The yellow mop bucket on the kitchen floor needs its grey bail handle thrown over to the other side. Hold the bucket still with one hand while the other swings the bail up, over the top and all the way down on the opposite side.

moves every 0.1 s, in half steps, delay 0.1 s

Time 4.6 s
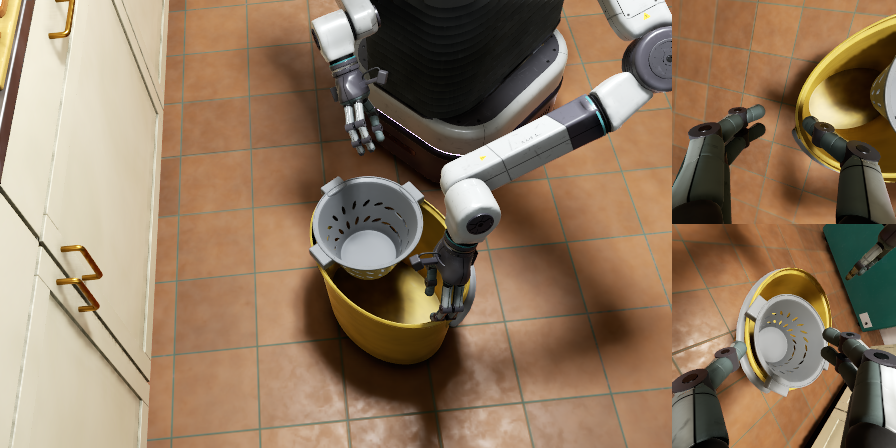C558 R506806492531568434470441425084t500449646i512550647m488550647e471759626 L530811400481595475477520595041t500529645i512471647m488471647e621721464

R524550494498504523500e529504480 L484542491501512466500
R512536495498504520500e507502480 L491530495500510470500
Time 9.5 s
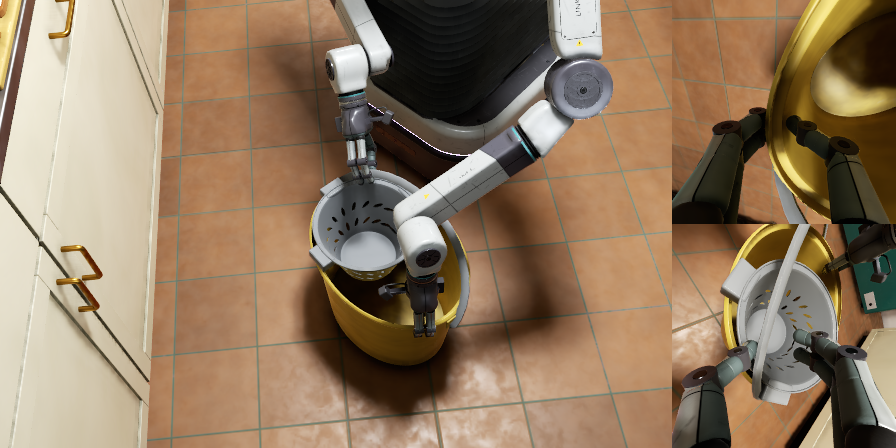C558 R501819481517573434467441426037t500463646i512517647m488517647e477760613 L527843404503597476491524597004t500511645i512491647m488489647e593739468

R482486490506516487500i500495500m500495500
R485490492506512490500i500495500m500495500
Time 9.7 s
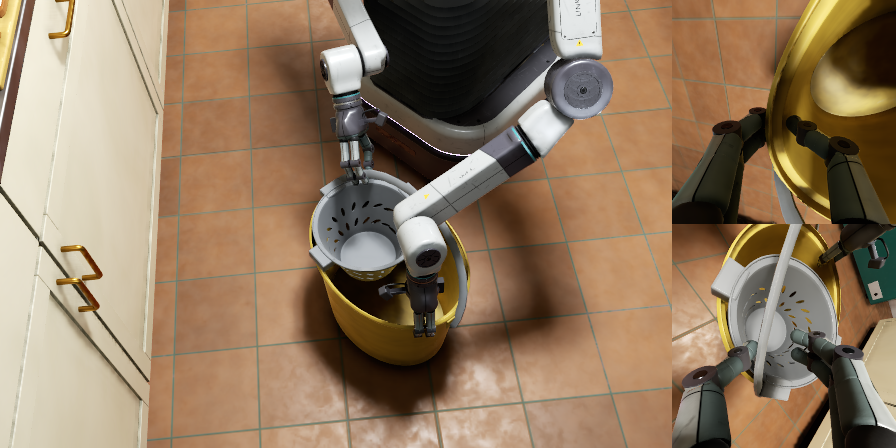C558 R498818479517574435457447427033t500464646i512514647m488514647e478760611 L527843404503597476491524597004t500511645i512491647m488489647e593739468

R490492496504508493500i500495500m500495500
R494494497i500495500m500495500
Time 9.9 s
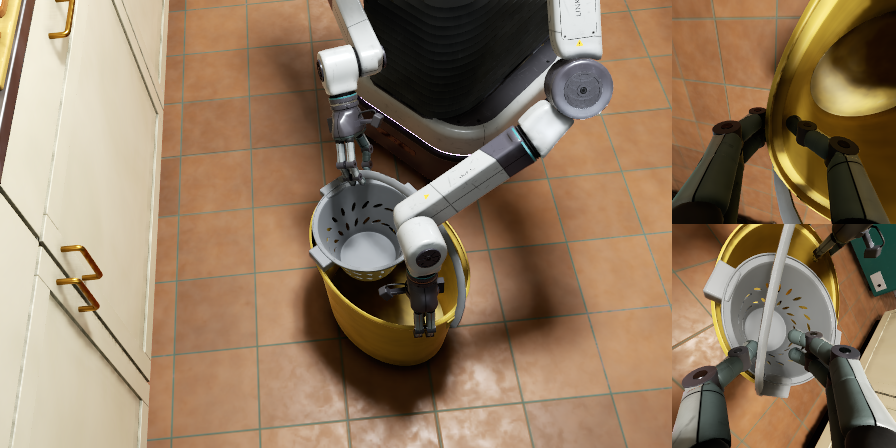C558 R497817479517575436453449428031t500464646i512512647m488512647e478760611 L527843404503597476491524597004t500511645i512491647m488489647e593739468

Ri500494500m500495500
Rt500502499i500499499m500499499 Li500504498m500507497
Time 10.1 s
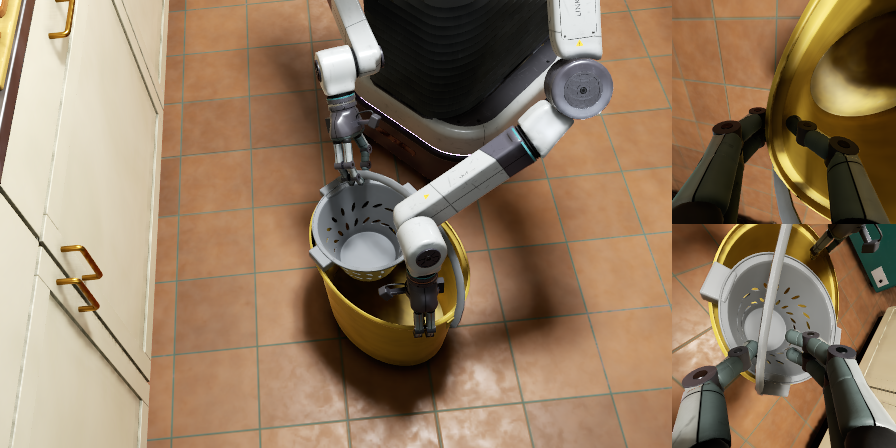C558 R496817478517575436451450428028t500464646i512509647m488509647e478760610 L527843404503597476491524597004t500511645i512491647m488489647e593739468

Rt500503499i500500499m500500499
Rt500504499i500500499m500499499
